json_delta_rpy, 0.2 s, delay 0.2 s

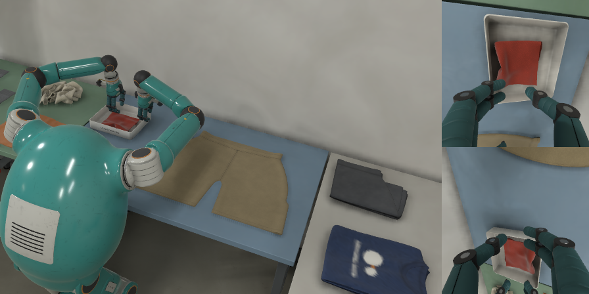R 600 40 938, 34 9 -93, -94 -4 -35, 27, tips 0 -22 145, 12 21 146, -12 21 146. L 602 188 930, 19 -5 -98, 98 -1 19, 32, tips 0 25 145, 12 -24 146, -12 -24 146. Base. Camera -948 -801 2093, 76 24 -60, 36 -93 9

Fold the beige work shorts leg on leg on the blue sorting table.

{"base": {"forward": 2.0, "left": -28.6, "turn_left": -2.1}}
